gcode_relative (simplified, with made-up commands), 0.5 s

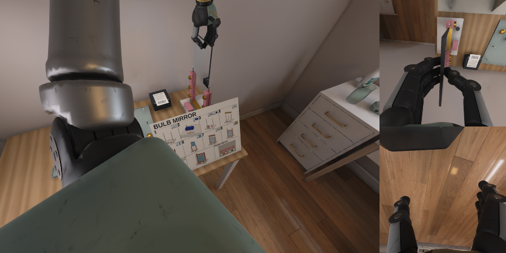R 92 -351 371, 0 -12 -99, 100 4 -1, 126, tips 0 -79 143, 23 77 145, 0 78 144, -23 78 145. L 583 512 1199, 14 6 -99, -94 33 -12, 0, tips 0 10 145, 23 -8 146, 0 -8 146, -23 -7 147. Base. Head 49 53. Camera 103 57 1486, 40 45 -80, 75 -66 0

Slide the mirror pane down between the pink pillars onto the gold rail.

T2 G91 G1 X-1.3 Y-1.6 Z-1.8 A0.8 B-0.1 C0.0 S0.0
